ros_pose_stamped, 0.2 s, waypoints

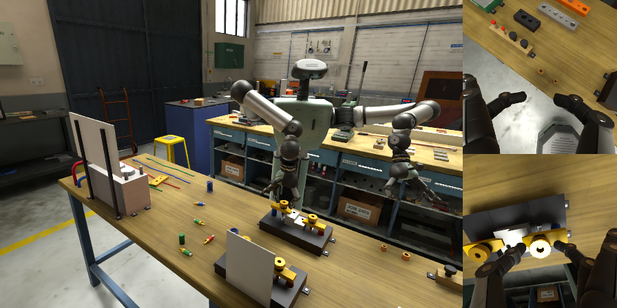R 553 -105 122, 1 0 -100, -61 -79 0, 45, tips 0 -32 145, 23 103 129, 0 31 147, -23 99 132. L 587 334 189, 57 2 -82, 4 -100 0, 39, tips 0 30 129, 23 -101 131, 0 -28 131, -23 -103 129. Base. Camera 1435 -231 655, -93 -11 -35, -12 99 2
right_pose: {position: {x: 0.5527, y: -0.1051, z: 0.1223}, orientation: {x: -0.947, y: 0.322, z: -0.005, w: 0.000}}
right_gripper: {position: 0.0453}
right_thumb: {thumb_x: 0.0000, thumb_y: -0.0321, thumb_z: 0.1446}
right_index: {index_x: 0.0230, index_y: 0.1026, index_z: 0.1292}
right_middle: {middle_x: 0.0000, middle_y: 0.0309, middle_z: 0.1466}
right_ring: {ring_x: -0.0230, ring_y: 0.0988, ring_z: 0.1325}
left_pose: {position: {x: 0.5875, y: 0.3343, z: 0.1888}, orientation: {x: -0.955, y: -0.019, z: -0.297, w: 0.006}}
left_gripper: {position: 0.0394}
left_thumb: {thumb_x: 0.0000, thumb_y: 0.0295, thumb_z: 0.1289}
left_index: {index_x: 0.0230, index_y: -0.1007, index_z: 0.1309}
left_middle: {middle_x: 0.0000, middle_y: -0.0276, middle_z: 0.1309}
left_ring: {ring_x: -0.0230, ring_y: -0.1026, ring_z: 0.1289}
base: {forward: 0.0000, left: 0.0000, turn_left: 0.000}

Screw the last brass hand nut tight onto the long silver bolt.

right_pose: {position: {x: 0.5521, y: -0.1048, z: 0.1225}, orientation: {x: -0.946, y: 0.324, z: -0.005, w: 0.000}}
right_gripper: {position: 0.0385}
right_thumb: {thumb_x: 0.0000, thumb_y: -0.0286, thumb_z: 0.1441}
right_index: {index_x: 0.0230, index_y: 0.1020, index_z: 0.1293}
right_middle: {middle_x: 0.0000, middle_y: 0.0249, middle_z: 0.1456}
right_ring: {ring_x: -0.0230, ring_y: 0.1029, ring_z: 0.1285}
left_pose: {position: {x: 0.5874, y: 0.3345, z: 0.1888}, orientation: {x: -0.955, y: -0.019, z: -0.296, w: 0.006}}
left_gripper: {position: 0.0399}
left_thumb: {thumb_x: 0.0000, thumb_y: 0.0303, thumb_z: 0.1291}
left_index: {index_x: 0.0230, index_y: -0.1034, index_z: 0.1284}
left_middle: {middle_x: 0.0000, middle_y: -0.0272, middle_z: 0.1307}
left_ring: {ring_x: -0.0230, ring_y: -0.1027, ring_z: 0.1288}
base: {forward: -0.0001, left: 0.0000, turn_left: 0.000}
